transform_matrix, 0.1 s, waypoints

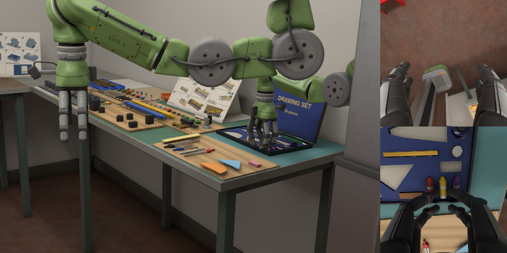R 499 -181 25, 0 0 -100, -100 3 0, 16, tips 18 -16 146, 18 16 147, -18 17 146, -18 -16 146. L 320 531 217, 0 0 -100, 92 -38 0, 126, tips 18 74 147, 18 -74 147, -18 -74 147, -18 74 147. Base. Camera -635 862 495, 80 -53 -26, -55 -84 3
right matrix: -0.030 -1.000 0.002 0.499 -1.000 0.030 0.004 -0.181 -0.004 -0.001 -1.000 0.025; gripper: 0.016; thumb: 0.018 -0.016 0.146; index: 0.018 0.016 0.147; middle: -0.018 0.017 0.146; ring: -0.018 -0.016 0.146
left matrix: 0.381 0.925 -0.004 0.320 0.925 -0.381 -0.002 0.531 -0.003 -0.003 -1.000 0.217; gripper: 0.126; thumb: 0.018 0.074 0.147; index: 0.018 -0.074 0.147; middle: -0.018 -0.074 0.147; ring: -0.018 0.074 0.147
base: 0.000 0.000 0.000

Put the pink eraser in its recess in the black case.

right matrix: -0.033 -0.999 0.000 0.499 -0.999 0.033 -0.001 -0.179 0.001 0.000 -1.000 0.032; thumb: 0.018 -0.015 0.146; index: 0.018 0.015 0.147; ring: -0.018 -0.016 0.147
left matrix: 0.383 0.924 0.000 0.319 0.924 -0.383 -0.006 0.532 -0.005 0.002 -1.000 0.217
